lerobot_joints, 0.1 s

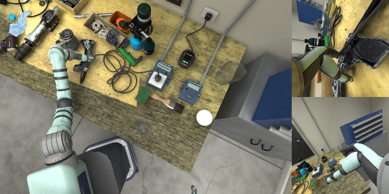R joints 47 46 -7 123 -129 75 -120, 471 -87 344, -3 93 -37, 100 5 3, 81, tips 13 -10 103, 18 89 104, 3 90 105. L joints 1 37 80 79 97 -121 -61, 200 721 21, 22 38 -90, -87 49 0, 71, tips 13 2 104, 18 -81 105, 4 -84 104. Torso joints 264. Camera 417 192 1098, 5 16 -99, 95 -31 0
{"right_j1.pos": 46.9, "right_j2.pos": 45.6, "right_j3.pos": -6.8, "right_j4.pos": 122.9, "right_j5.pos": -129.1, "right_j6.pos": 74.6, "right_j7.pos": -120.0, "right_grip.pos": 100, "right_thumb_x.pos": 12.6, "right_thumb_y.pos": -10.3, "right_thumb_z.pos": 103.3, "right_index_x.pos": 17.8, "right_index_y.pos": 89.0, "right_index_z.pos": 104.3, "right_middle_x.pos": 3.4, "right_middle_y.pos": 89.6, "right_middle_z.pos": 105.3, "left_j1.pos": 0.6, "left_j2.pos": 36.8, "left_j3.pos": 80.3, "left_j4.pos": 78.7, "left_j5.pos": 96.7, "left_j6.pos": -120.9, "left_j7.pos": -61.5, "left_grip.pos": 89, "left_thumb_x.pos": 12.8, "left_thumb_y.pos": 1.7, "left_thumb_z.pos": 104.3, "left_index_x.pos": 17.6, "left_index_y.pos": -80.5, "left_index_z.pos": 105.0, "left_middle_x.pos": 4.1, "left_middle_y.pos": -84.2, "left_middle_z.pos": 104.1, "t1.pos": 263.7}

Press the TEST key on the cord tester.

{"right_j1.pos": 46.9, "right_j2.pos": 45.6, "right_j3.pos": -6.7, "right_j4.pos": 122.9, "right_j5.pos": -129.1, "right_j6.pos": 74.6, "right_j7.pos": -120.0, "right_grip.pos": 100, "right_thumb_x.pos": 12.6, "right_thumb_y.pos": -10.3, "right_thumb_z.pos": 103.3, "right_index_x.pos": 17.8, "right_index_y.pos": 89.0, "right_index_z.pos": 104.3, "right_middle_x.pos": 3.4, "right_middle_y.pos": 89.6, "right_middle_z.pos": 105.3, "left_j1.pos": -1.3, "left_j2.pos": 36.7, "left_j3.pos": 79.7, "left_j4.pos": 82.2, "left_j5.pos": 99.9, "left_j6.pos": -122.4, "left_j7.pos": -57.4, "left_grip.pos": 87, "left_thumb_x.pos": 12.7, "left_thumb_y.pos": 1.8, "left_thumb_z.pos": 104.0, "left_index_x.pos": 17.8, "left_index_y.pos": -79.4, "left_index_z.pos": 105.0, "left_middle_x.pos": 3.0, "left_middle_y.pos": -82.2, "left_middle_z.pos": 105.1, "t1.pos": 263.7}
